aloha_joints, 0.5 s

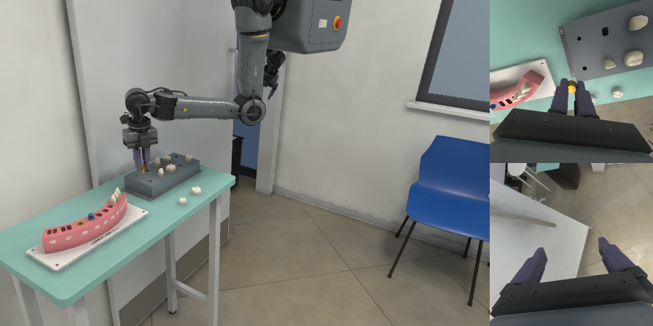R joints 85 35 -126 132 -84 -58 77, 360 -244 213, 51 -19 -84, -77 -54 -35, 94. L joints -3 -7 64 109 -4 -102 106, 200 556 125, 0 0 -100, -24 -97 0, 17. Torso joints 646. Base. Camera -683 1121 618, 57 -70 -42, -76 -65 6
[-0.048, -0.114, 1.108, 1.903, -0.062, -1.780, 1.850, 0.18, 1.483, 0.618, -2.205, 2.309, -1.459, -1.011, 1.337, 1.00, 0.646, 0.000, 0.000, 0.000]

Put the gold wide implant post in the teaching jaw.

[0.013, 0.141, 1.224, 1.642, 0.140, -1.788, 2.189, 0.00, 1.484, 0.618, -2.204, 2.310, -1.460, -1.010, 1.339, 1.00, 0.646, 0.000, 0.000, 0.000]
